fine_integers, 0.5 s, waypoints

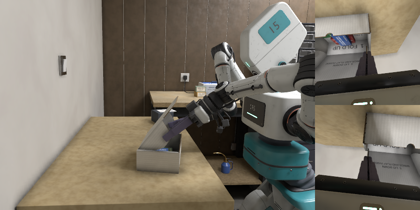R 485 -53 125, 92 -20 -34, 22 97 4, 2. L 522 151 133, 75 -12 -65, 12 99 -4, 2. Base. Camera 603 1004 404, -5 -98 -18, -100 5 2
48483,-5297,12453,2430,19057,-1140,176,52249,15075,13268,1193,22758,-1101,177,0,0,0

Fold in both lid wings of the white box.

48342,-5226,11981,2450,18703,-1163,0,52024,15075,12798,1158,22502,-1149,0,19,9,2
